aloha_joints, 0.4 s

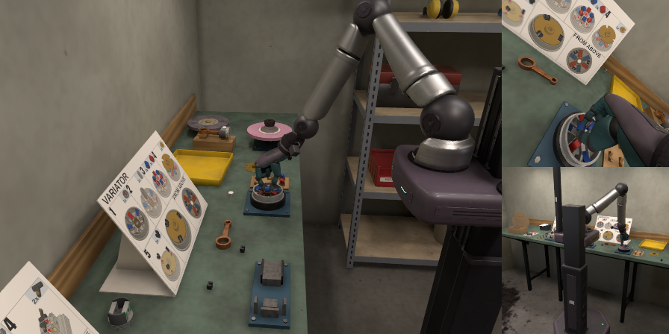R joints 56 54 26 112 -15 -12 -27, 490 -203 83, 0 0 -100, 100 -5 0, 3, tips 15 33 124, 16 57 126, 6 45 63, -10 43 55, -22 42 51. Torso joints 839. Base. Camera 443 925 709, 8 -89 -44, -100 -9 0
[0.982, 0.935, 0.459, 1.951, -0.262, -0.202, -0.469, 0.03, 0.015, 0.033, 0.124, 0.016, 0.057, 0.126, 0.006, 0.045, 0.063, -0.010, 0.043, 0.055, -0.022, 0.042, 0.051, 0.839, 0.000, 0.000, 0.000]

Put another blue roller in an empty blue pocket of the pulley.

[0.982, 0.943, 0.459, 1.948, -0.262, -0.204, -0.469, 0.00, 0.016, 0.044, 0.121, 0.018, 0.045, 0.121, 0.006, 0.045, 0.062, -0.010, 0.044, 0.055, -0.021, 0.041, 0.051, 0.839, 0.000, 0.000, 0.000]
